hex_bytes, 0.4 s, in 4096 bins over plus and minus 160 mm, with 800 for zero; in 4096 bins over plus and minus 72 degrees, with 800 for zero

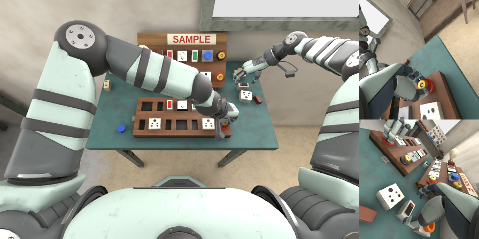R 279 516 443, -1 100 0, -100 -1 4, 60, tips 12 3 105, 20 75 105, 5 75 105, -8 34 55. L 166 518 249, -1 100 0, -91 -1 -40, 17, tips 15 -25 104, 20 -54 105, 5 -55 105, -8 -34 53. Base. Head 0 63. Camera 570, 0 89 45, 100 0 0

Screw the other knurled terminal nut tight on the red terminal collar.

8027FB8008008008004158008008008008008008008008008008008008047EF8048087FFC68FB380080080080280C8078038158038007FF7EC800800800800800
